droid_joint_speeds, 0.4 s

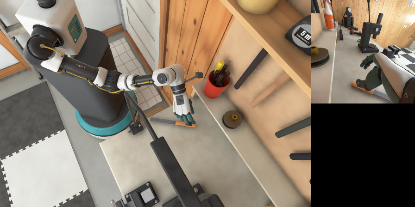R joints 51 -7 79 131 88 -104, 698 -208 114, 51 -12 -85, 14 -97 22, 41, tips 15 19 124, 24 74 126, 7 75 126, -10 40 66, -21 39 60. Torso joints 332. Camera 620 -548 1000, -10 37 -92, 96 28 0

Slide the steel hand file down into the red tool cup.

[0.03, 0.15, 0.00, 0.37, 0.36, -0.01, 0.57, 0.000, 0.000, 0.000, 0.000, 0.000, 0.000, 0.000, 0.000, 0.000, 0.000, 0.000, 0.000, 0.000, 0.000, 0.000, 0.000]
